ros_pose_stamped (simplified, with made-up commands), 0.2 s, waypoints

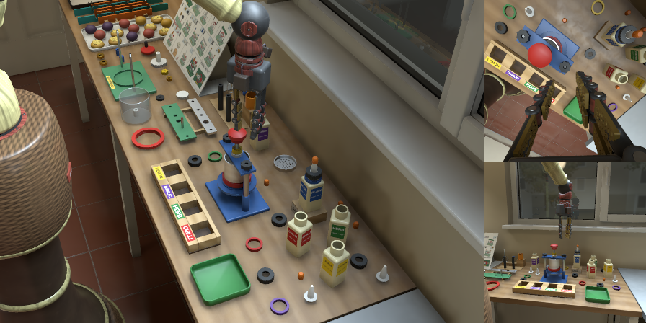R 678 -129 1151, -1 0 -100, 83 -56 -1, 36. Base. Camera 516 -1274 2001, 10 76 -64, 99 -12 1
pose: {position: {x: 0.6781, y: -0.1292, z: 1.1515}, orientation: {x: -0.883, y: -0.469, z: 0.002, w: 0.003}}
gripper: {position: 0.0358}
base: {forward: 0.0000, left: 0.0000, turn_left: 0.000}

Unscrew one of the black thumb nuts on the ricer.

pose: {position: {x: 0.6780, y: -0.1263, z: 1.1320}, orientation: {x: -0.885, y: -0.465, z: 0.001, w: 0.002}}
base: {forward: 0.0005, left: 0.0000, turn_left: 0.000}
